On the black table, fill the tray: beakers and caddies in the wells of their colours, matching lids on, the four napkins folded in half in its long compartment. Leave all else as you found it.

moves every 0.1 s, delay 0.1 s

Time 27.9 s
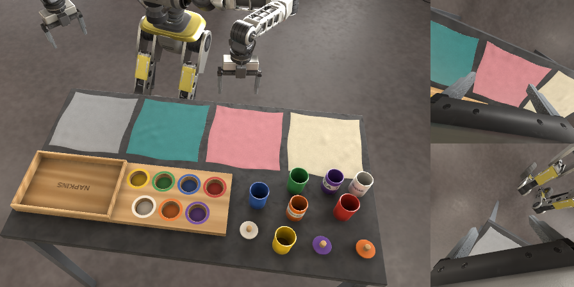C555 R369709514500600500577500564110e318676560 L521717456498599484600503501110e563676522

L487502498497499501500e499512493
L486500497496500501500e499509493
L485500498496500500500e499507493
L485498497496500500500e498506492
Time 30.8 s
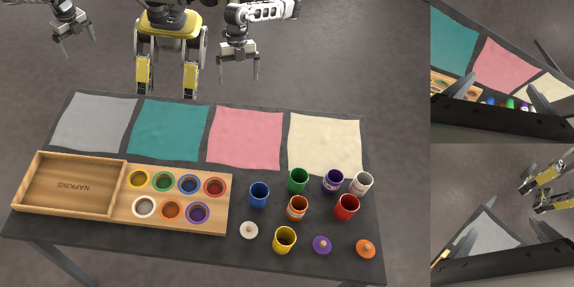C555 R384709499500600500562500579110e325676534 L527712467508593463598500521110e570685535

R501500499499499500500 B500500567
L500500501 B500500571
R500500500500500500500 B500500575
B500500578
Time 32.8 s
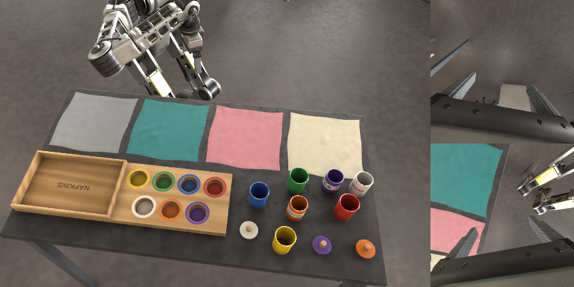C555 R483709485500600500461500592110e422676451 L580712595536593489529500596110e543685664

B500500528
B500500520
B500500513
R499500499 L500500499
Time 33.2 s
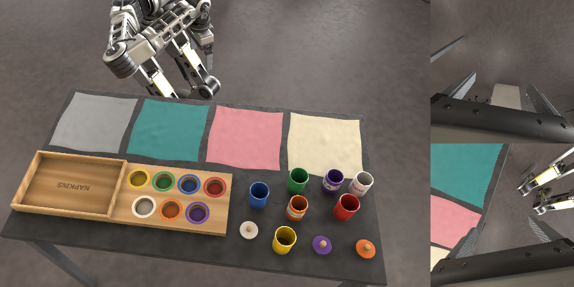C555 R490709488500600500454500589110e433676449 L578712605537593492521500598110e535685672

B506500501
B518500499
B531500499
L502501499 B542500499
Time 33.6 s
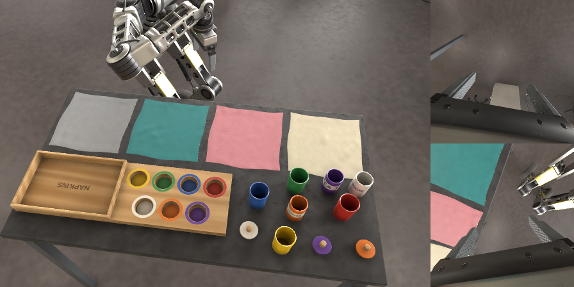C555 R494709486500600500454500589110e436676447 L582712603537593492521500598110e537685671

B551500499
B558500499
R501501500 B562500499
B564500499
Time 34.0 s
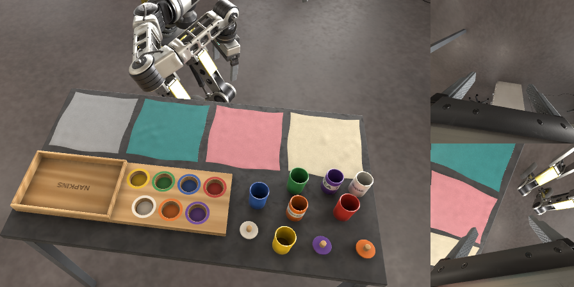C555 R513709473500600500454500589110e453676436 L602712590537593492521500598110e555685660

B563500499
B560500499
B554500499
B546500499
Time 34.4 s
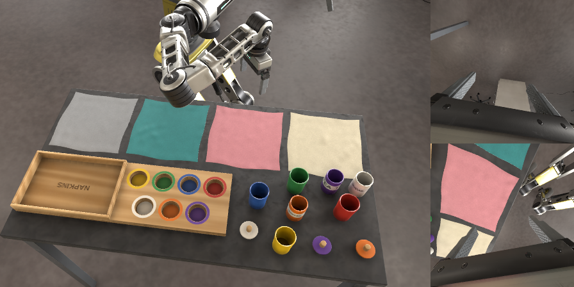C555 R535709458500600500454500589110e476676421 L625712575536593492522500598110e578685644

B535500500
B524500500
B511500500
B503500497
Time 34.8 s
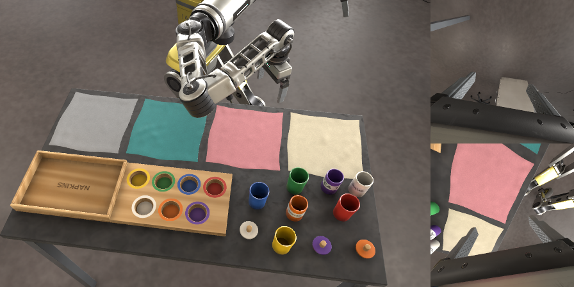C555 R547709451500600500454500589110e490676412 L637712567536593492522500598110e593686635

B500500492
B502500485
B503500479
L500500499500501500500 B505500472
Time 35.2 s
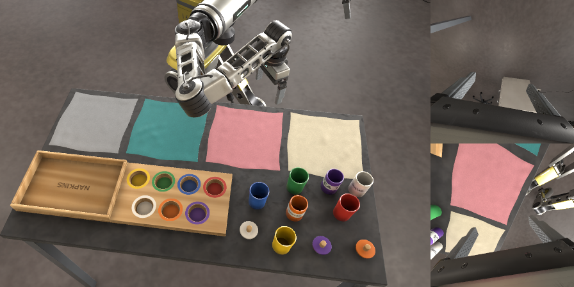C555 R545709449500600500457500590110e488676412 L638712563536593491525500597110e595685633

L500500499 B506500465
B506500458
R499500499 B507499452
B508499447
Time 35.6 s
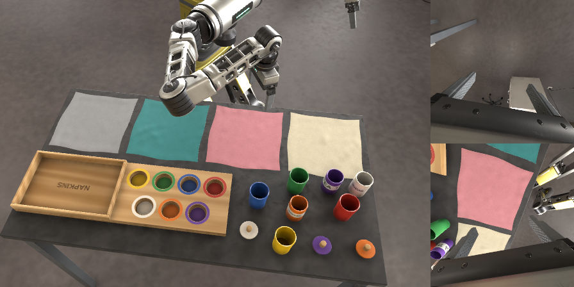C555 R534709443500600500469500595110e472676414 L642712543535593486538500592110e610686617

L500500499 B509500442
B509500437
B509499432
R500500500500501500500 B510499428
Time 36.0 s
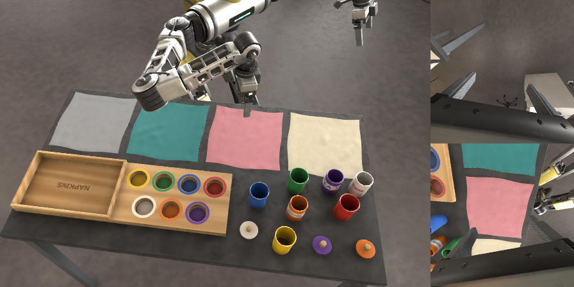C555 R521709437500600500485500599110e458676417 L643712518532593480553500585110e622686600

B511499424
R500500500 L500500499 B511499422
B511499419
B512499417
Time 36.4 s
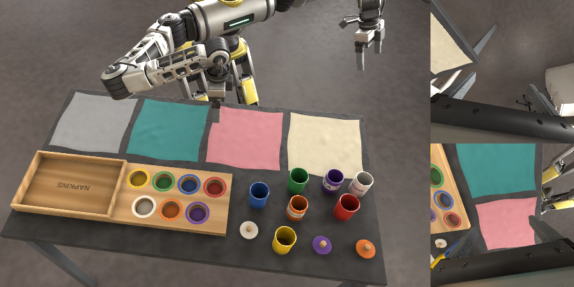C555 R501709432500600500509500600110e435676428 L638712483526593474571500571110e636686568

B512500416
B512500416
B512499416
B512499416
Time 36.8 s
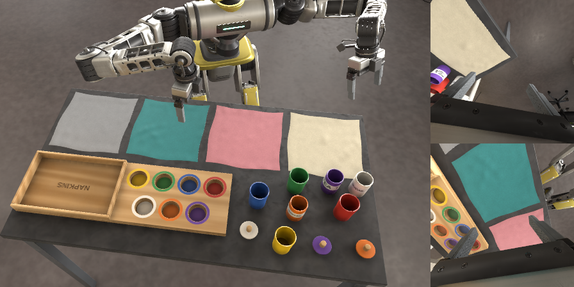C555 R478709433500600500534500594110e413676445 L624712448519593468586500551110e643686531

B512499417
B512499418
B511499421
B511499424
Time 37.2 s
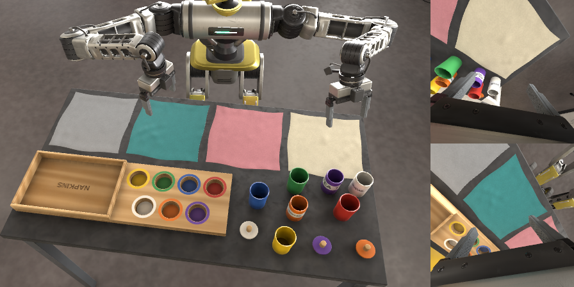C555 R456709439500600500556500583110e396676467 L601712417510593464596500528110e640686492

B510499427
B510499430
B509500435
B509500440
